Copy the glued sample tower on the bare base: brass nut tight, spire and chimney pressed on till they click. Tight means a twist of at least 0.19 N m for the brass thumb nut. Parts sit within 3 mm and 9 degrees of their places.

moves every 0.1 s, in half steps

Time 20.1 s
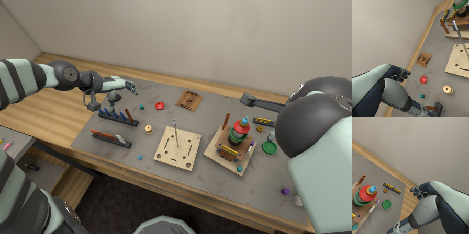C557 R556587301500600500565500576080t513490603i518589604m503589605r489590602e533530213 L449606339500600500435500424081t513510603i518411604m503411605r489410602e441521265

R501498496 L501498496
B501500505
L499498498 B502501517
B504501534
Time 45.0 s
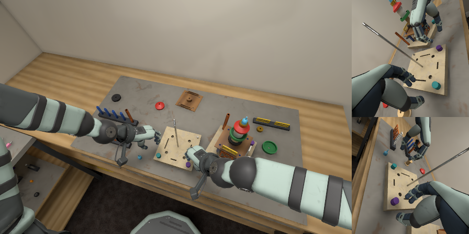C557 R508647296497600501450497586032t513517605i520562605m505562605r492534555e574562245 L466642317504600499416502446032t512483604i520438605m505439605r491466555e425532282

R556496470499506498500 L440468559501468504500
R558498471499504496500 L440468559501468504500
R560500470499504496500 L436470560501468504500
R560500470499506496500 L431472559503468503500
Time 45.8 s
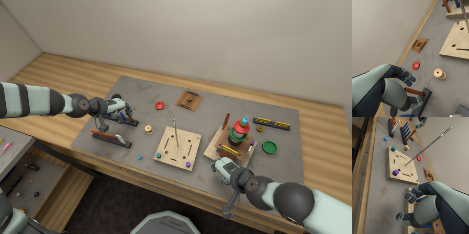C557 R528646286500600501455499590032t513517605i520562605m505562605r492534555e586566223 L438632340500600501444500417032t512482604i520438605m505438605r491466555e415529278

L419500544500484500500i500501500
L418502542500484500500m500501500
L418500542500484500500
R499500498 L420500541500484500500
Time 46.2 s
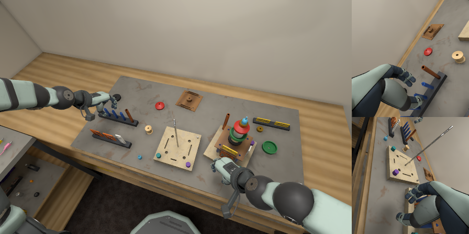C557 R528646286500600500455500590032t513517605i520562605m505562605r492534555e586566223 L421632350500600500454500411031t512482604i520439605m505439606r491466555e407532281

L420500541502484501500
L422504539502484501500
L423506543500484500500
L429512543500486500500
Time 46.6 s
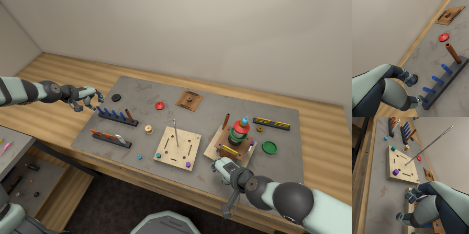C557 R528646286500600500455500590032t513517605i520562605m505562605r492534555e586566224 L405633359500600500464500407031t512482604i520439605m505439606r491466555e400537285

L450526535500490500500
L471538523
L487538512
L495528505
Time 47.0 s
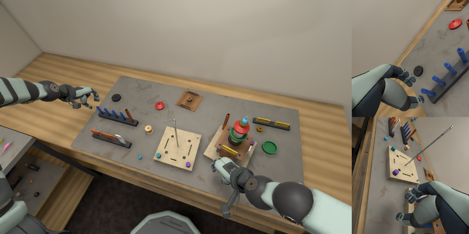C557 R528646287500600500455500590032t513517605i520562605m505562605r492534555e586566224 L397640365500600500468500405031t512482604i520439605m505439606r491466555e396544291

L498514501
hold
L501498498
hold
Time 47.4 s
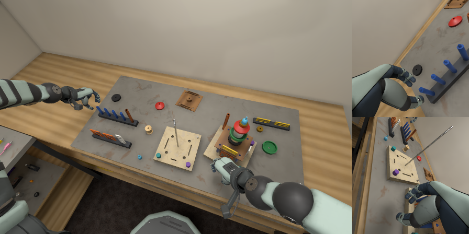C557 R528646286500600500455500590032t513517605i520562605m505562605r492534555e586566224 L397642365500600500468500405031t512482604i520439605m505439606r491466555e395546292

hold
hold
L502506499
L502514499
L502520499
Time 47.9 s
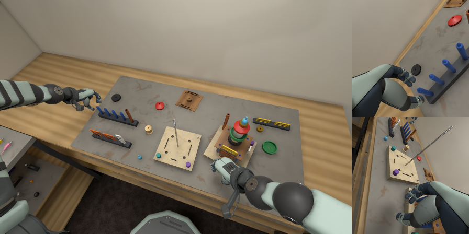C557 R528646286500600500455500590032t513517605i520562605m505562605r492534555e586566224 L397644366500600500468500405031t512482604i520439605m505439606r491466555e396546293

L502522499t500499500i500501500m500501500
L504526499t500497499m500502499
L502526499t501492499i500503500m500504499r500500499
L500524500502500501500t500498500i500502500m500502500r500500501
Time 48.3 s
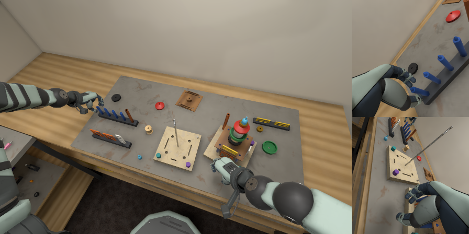C557 R528646286500600500455500590032t513517605i520562605m505562605r492534555e586566224 L398649366500600500468500405024t513478604i520441605m505442605r491466555e396550295

L499524498t500499500i500501500m500501500r500500501
L501522498t500495499i500503499m500503499r500500499
L501516498t500501500i500499500m500501500r501500500
L501508498t500497500i500501500m500502500r500500499
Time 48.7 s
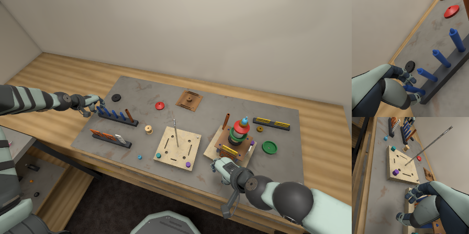C557 R528646286500600500455500590032t513517605i520562605m505562605r492534555e586566224 L398654366499600501468501405021t513476604i520442605m505444605r492466555e395553297

Lt500504501i500500501m500499501r500500501
L499498498
hold
Lt500501500m500499500
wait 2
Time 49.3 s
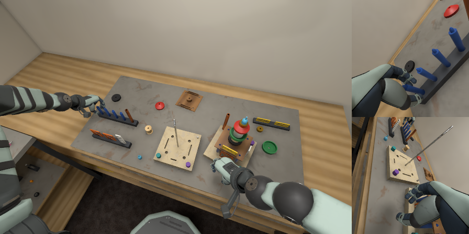C557 R528646286500600500455500590032t513517605i520562605m505562605r492534555e586566224 L398654366499600501468501405024t513479604i520443605m505442605r492466556e395553298

L499498496
L498498494
hold
hold
L499498498t500499500i500502500m500502500
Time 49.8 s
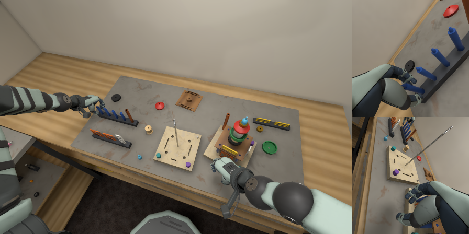C557 R528646286500600500455500590032t513517605i520562605m505562605r492534555e586566224 L398654366499600501468501405024t513479604i520443605m505442605r492466556e395553297

Lt500495500i500506500m500505500
hold
Lt500496500i500506500m500505500
Lt500496500i500506500m500505500
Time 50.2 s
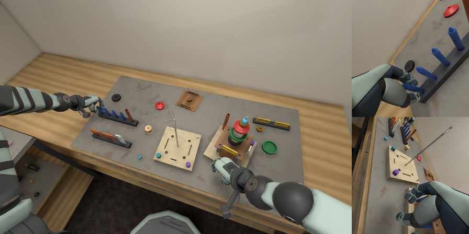C557 R528646286500600500455500590032t513517605i520562605m505562605r492534555e586566224 L397654366499600501468501405013t513474604i520449606m505448605r492466556e395553297

Lt500496500i500506500m500505500
Lt500496500i500506500m500505500
Lt500496500i500506499m500505500
Lt500499500i500502499m500501500
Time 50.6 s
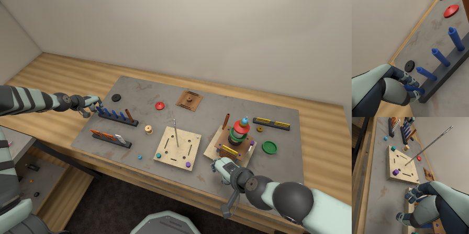C557 R528646286500600500455500590032t513517605i520562605m505562605r492534555e586566224 L398654366499600501468501405006t513472605i520455606m505453606r492466556e395553297

Lt500493498i499504498m500502498r500500499
Lt501488496i498505498m500504497r500500497
Lt502485494i498507497m499506496
Lm499507497
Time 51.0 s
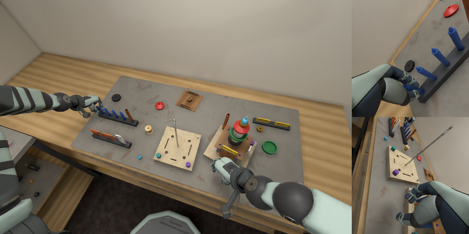C557 R528646286500600500455500590032t513517605i520562605m505562605r492534555e586566224 L398654366499600501468501405003t513470604i520455605m505452605r492466553e395553297

Li498508497r500500498
L502496499499500502500t501487496m500507497r500500498
L502492499497500505500r500500498
L504486501497500505500
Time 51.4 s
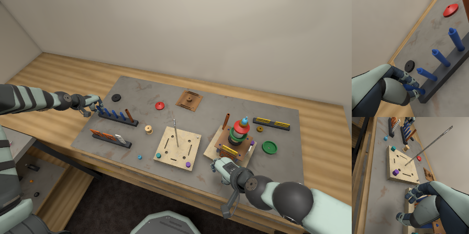C557 R528646286500600500455500590032t513517605i520562605m505562605r492534555e586566224 L398653366497600500468499405003t513470604i520455605m505453605r492466551e396552297

L502478499r500500498
L502470499499500502500
L504460499
L511450501500504500500r500499498
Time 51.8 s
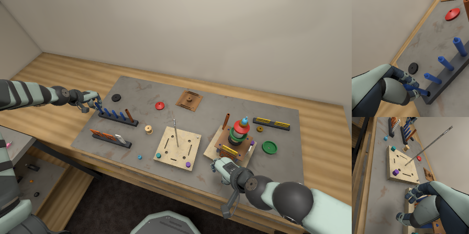C557 R528646286500600500455500590032t513517605i520562605m505562605r492534555e586566224 L399646366496600499468498405003t513470604i520455605m505453605r492466549e398549295

L520446505500508500500
L542458515499518498500
L566472527501530496500
L578484534501536496500t501487495r500499499
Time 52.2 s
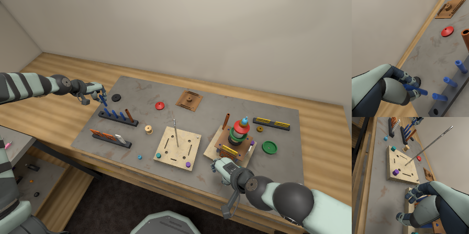C557 R528646286500600500455500590032t513517605i520562605m505562605r492534555e586566224 L409639371498600500453499412003t513470604i520455605m505453605r492465548e401546294

L580488533501536498500
L577488524501536498500
L576490512501538496500
L568492499499536496500
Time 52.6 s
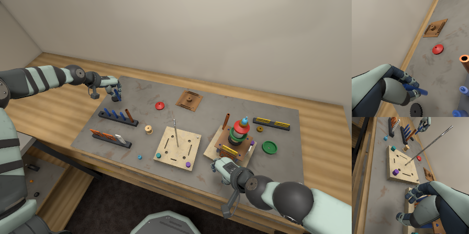C557 R528646286500600500455500590032t513517605i520562605m505562605r492534555e586566224 L425637375500600500432500427003t513470604i520455605m505453605r492464547e405551299

L564494492499536498500
L562496484500538500500
L563496480500538500500
L562496476499536498500
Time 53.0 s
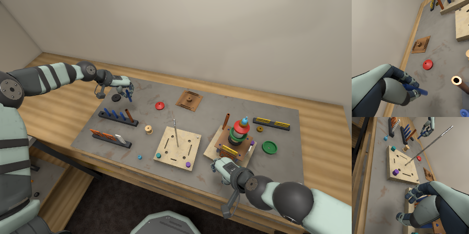C557 R528646286500600500455500590032t513517605i520562605m505562605r492534555e586566224 L439636372500600500415500448003t513470604i520455605m505453605r492464547e409553301

L561498472501536498500
L562500470502536499500
L564502467500538500500
L562500468500536500500
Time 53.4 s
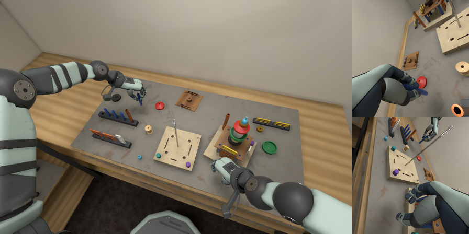C557 R528646286500600500455500590032t513517605i520562605m505562605r492534555e586566223 L450636367500600500405500469003t513469604i520455605m505453605r492464547e414554303

L558500469500536500500
L558498471500536500500
L558498471500536500500
L560498470499536498500
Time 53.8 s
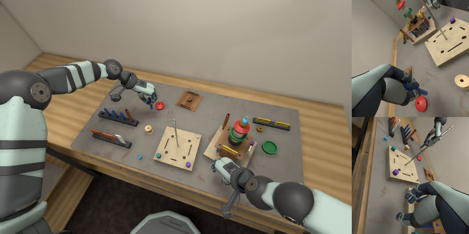C557 R528646286500600500455500590032t513517605i520562605m505562605r492534555e586566224 L465636360500600500400500498003t513469604i520455605m505453605r492464547e420557304

L562498468499538498500
L559500467500538500500
L559502465500536500500
L560502462500534500500
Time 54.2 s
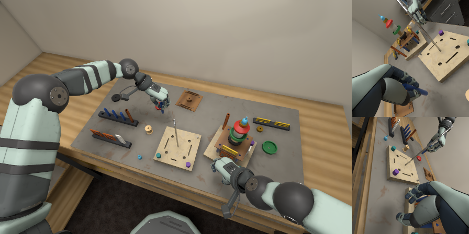C557 R528646286500600500455500590032t513517605i520562605m505562605r492534555e586566223 L477637353500600500403500525003t513469604i520455605m505453605r492464547e426561306

L560502456500532500500
L559500450502528499500
L556502442504526499500
L554504441504524501500
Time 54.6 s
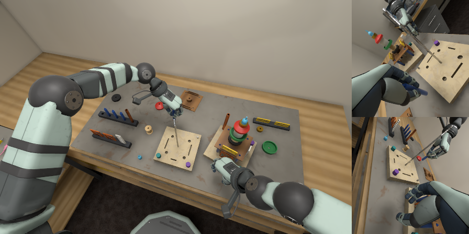C557 R528646286500600500455500590032t513517605i520562605m505562605r492534555e586566223 L490638343500600502410499545003t513469604i520455605m505453605r492464547e435562304

L552506442502524501500
L552506442502524499500
L549510445502524499500
L540516451502518499500
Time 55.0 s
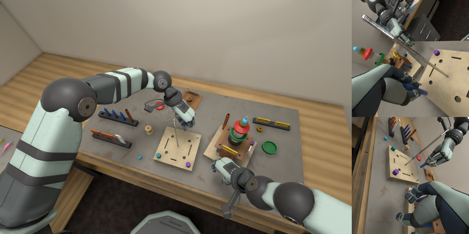C557 R528646286500600500455500590032t513517605i520562605m505562605r492534555e586566223 L501640331500600503419498559003t513469604i520455605m505453605r492464547e444560301

L528522459502512499500
L514526469
L505526480
L499524488
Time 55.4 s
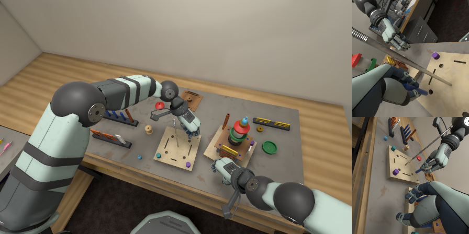C557 R528646286500600500455500590032t513517605i520562605m505562605r492534555e586566224 L504645326500600504422498562003t513469604i520455605m505453605r492464547e449561298

L498518492
hold
L497502497
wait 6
L496498499
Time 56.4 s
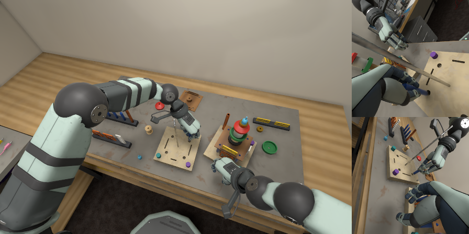C557 R528646286500600500455500590032t513517605i520562605m505562605r492534555e586566224 L504647325500600504421498562003t513469604i520455605m505453605r492464547e450562298

hold
hold
hold
L498500499498502499500
